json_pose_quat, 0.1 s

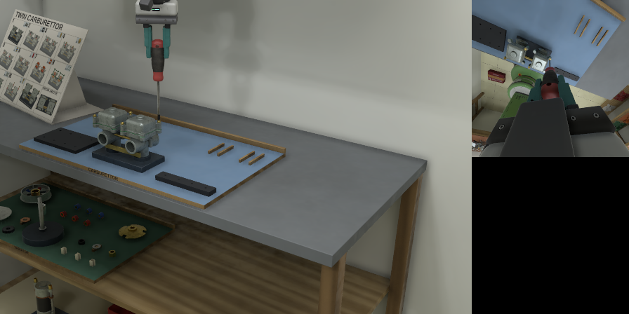R 656 -95 303, 0 0 -100, 55 -83 0, 31. Base. Camera -581 -1080 705, 78 48 -39, 53 -85 2
{"arm": {"position": [0.656, -0.095, 0.303], "rotation": [0.000, -0.958, -0.287, 0.001], "gripper": 0.031}, "base": [0.000, 0.000, 0.000]}

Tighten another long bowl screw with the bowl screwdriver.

{"arm": {"position": [0.656, -0.094, 0.299], "rotation": [0.001, -0.923, -0.384, 0.001], "gripper": 0.022}}
